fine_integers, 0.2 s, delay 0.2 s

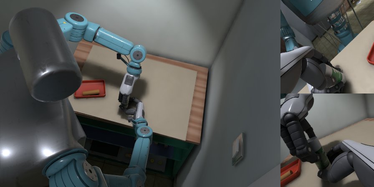R 449 129 28, -36 83 -41, 92 40 0, 27, tips 16 25 124, 22 66 125, 5 68 125. L 446 131 81, 0 0 -100, 71 70 0, 26, tips 16 -25 124, 24 -65 125, 6 -67 125. Base. Camera 56 -473 1201, 34 44 -83, 87 -49 10
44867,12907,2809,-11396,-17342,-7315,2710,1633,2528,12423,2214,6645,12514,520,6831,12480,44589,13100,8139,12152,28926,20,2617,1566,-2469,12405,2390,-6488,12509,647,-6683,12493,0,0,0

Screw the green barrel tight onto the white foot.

44800,12943,2815,-8917,-18384,-5733,1206,1884,5814,11221,2037,4493,11722,494,5751,12128,44623,13095,8177,21917,22533,30,1398,1565,-2370,12405,2397,-6499,12511,649,-6694,12495,-7,8,0
